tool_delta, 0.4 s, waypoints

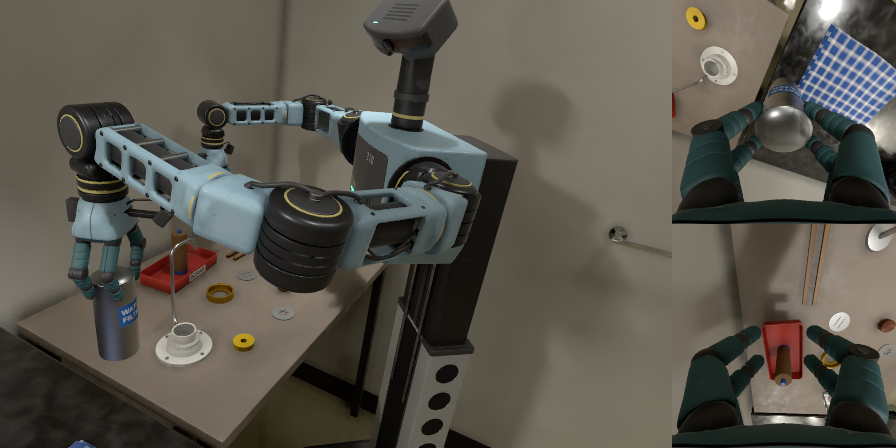R -301 464 1180, -1 100 -1, 92 0 -39, 46, tips 19 -31 131, 19 31 131, -19 31 131, -19 -31 131. L -283 370 550, 0 100 0, -1 0 -100, 39, tips 19 27 130, 19 -28 131, -19 -28 130, -19 27 131. Base. Camera 664, 5 40 91, 99 -12 0

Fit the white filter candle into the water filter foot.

R660502489500500522499t500499500i500500500m500500500r500499500 L500500499500500500485t498462483i503555459m503554457r503446456 B500500500
